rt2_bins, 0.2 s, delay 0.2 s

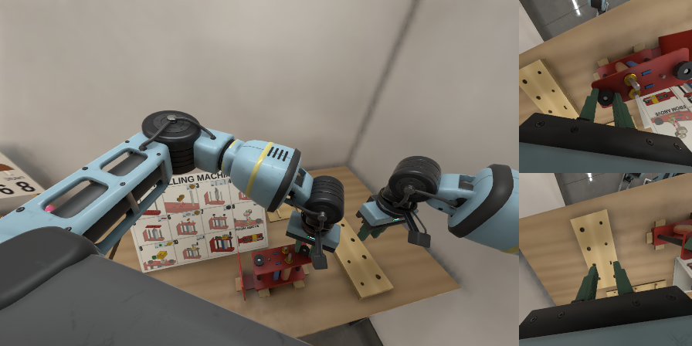R 463 -178 182, 1 1 -100, -51 86 0, 28. L 381 -21 153, 0 1 -100, 8 100 1, 26. Base. Camera 135 27 616, 72 24 -65, 31 -95 0

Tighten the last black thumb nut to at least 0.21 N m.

0 128 128 128 128 128 128 189 127 129 127 129 128 136 219 128 128 128
